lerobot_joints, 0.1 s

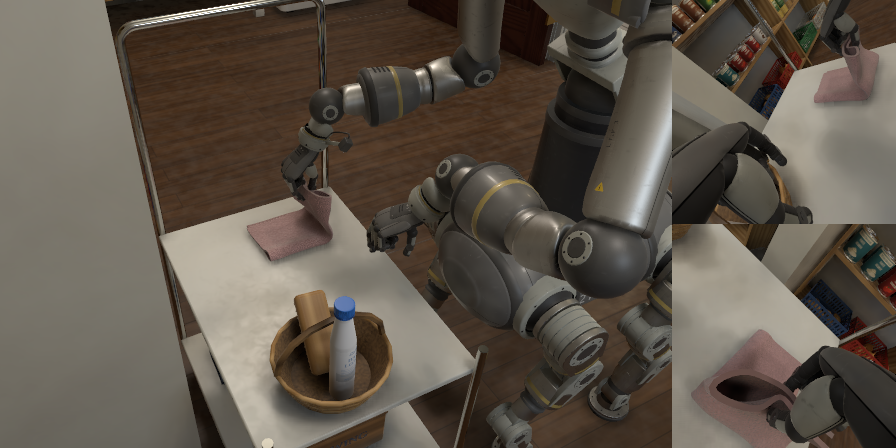R joints 8 8 17 100 21 -59 -17, 448 -322 536, -22 0 -98, 98 0 -22, 0, tips 13 30 103, 14 47 104, 6 37 53, -8 36 47, -18 35 43. L joints 66 29 -104 114 -6 -65 75, 420 -30 606, 0 0 -100, -82 57 0, 31, tips 13 -9 104, 13 -69 105, 5 -36 62, -9 -34 55, -18 -32 50. Torso joints 143. Camera 902 669 1366, -36 -68 -64, -89 46 2
{"right_j1.pos": 8.1, "right_j2.pos": 8.2, "right_j3.pos": 16.9, "right_j4.pos": 100.5, "right_j5.pos": 20.9, "right_j6.pos": -59.2, "right_j7.pos": -17.5, "right_grip.pos": 0, "right_thumb_x.pos": 13.4, "right_thumb_y.pos": 30.5, "right_thumb_z.pos": 103.3, "right_index_x.pos": 14.5, "right_index_y.pos": 47.4, "right_index_z.pos": 104.3, "right_middle_x.pos": 5.5, "right_middle_y.pos": 37.3, "right_middle_z.pos": 52.5, "right_ring_x.pos": -8.1, "right_ring_y.pos": 36.0, "right_ring_z.pos": 46.7, "right_little_x.pos": -18.4, "right_little_y.pos": 35.1, "right_little_z.pos": 42.6, "left_j1.pos": 66.4, "left_j2.pos": 29.2, "left_j3.pos": -104.2, "left_j4.pos": 114.0, "left_j5.pos": -6.0, "left_j6.pos": -64.8, "left_j7.pos": 74.5, "left_grip.pos": 38, "left_thumb_x.pos": 12.7, "left_thumb_y.pos": -9.4, "left_thumb_z.pos": 104.5, "left_index_x.pos": 12.8, "left_index_y.pos": -68.9, "left_index_z.pos": 105.1, "left_middle_x.pos": 5.1, "left_middle_y.pos": -36.5, "left_middle_z.pos": 62.0, "left_ring_x.pos": -8.7, "left_ring_y.pos": -33.6, "left_ring_z.pos": 55.4, "left_little_x.pos": -18.0, "left_little_y.pos": -32.5, "left_little_z.pos": 50.0, "t1.pos": 143.3}

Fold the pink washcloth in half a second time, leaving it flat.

{"right_j1.pos": 14.1, "right_j2.pos": 12.7, "right_j3.pos": 11.4, "right_j4.pos": 94.0, "right_j5.pos": 19.6, "right_j6.pos": -59.8, "right_j7.pos": -11.9, "right_grip.pos": 0, "right_thumb_x.pos": 13.4, "right_thumb_y.pos": 38.6, "right_thumb_z.pos": 100.4, "right_index_x.pos": 15.5, "right_index_y.pos": 39.1, "right_index_z.pos": 101.3, "right_middle_x.pos": 5.5, "right_middle_y.pos": 37.4, "right_middle_z.pos": 53.3, "right_ring_x.pos": -8.2, "right_ring_y.pos": 36.1, "right_ring_z.pos": 46.5, "right_little_x.pos": -18.1, "right_little_y.pos": 35.0, "right_little_z.pos": 43.1, "left_j1.pos": 66.4, "left_j2.pos": 29.2, "left_j3.pos": -104.2, "left_j4.pos": 114.0, "left_j5.pos": -6.0, "left_j6.pos": -64.8, "left_j7.pos": 74.5, "left_grip.pos": 38, "left_thumb_x.pos": 13.2, "left_thumb_y.pos": -9.8, "left_thumb_z.pos": 104.5, "left_index_x.pos": 12.8, "left_index_y.pos": -69.0, "left_index_z.pos": 105.1, "left_middle_x.pos": 5.2, "left_middle_y.pos": -36.5, "left_middle_z.pos": 62.1, "left_ring_x.pos": -8.8, "left_ring_y.pos": -33.8, "left_ring_z.pos": 55.3, "left_little_x.pos": -17.3, "left_little_y.pos": -32.6, "left_little_z.pos": 49.3, "t1.pos": 143.4}
